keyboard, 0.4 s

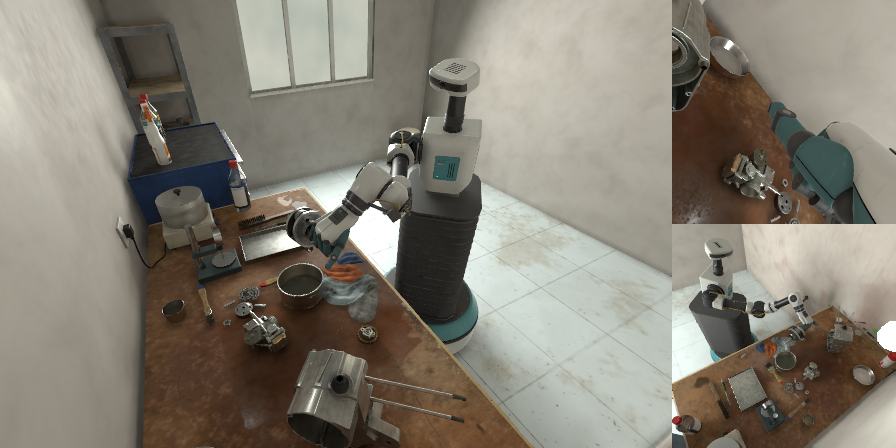R -39 521 612, -22 97 5, -77 -14 -63, 0, tips 66 95 80, 23 48 59, 5 46 56, -12 46 59, -25 45 79. Camera 786, -2 56 83, 100 4 0

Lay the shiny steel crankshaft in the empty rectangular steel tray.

> a1 s1
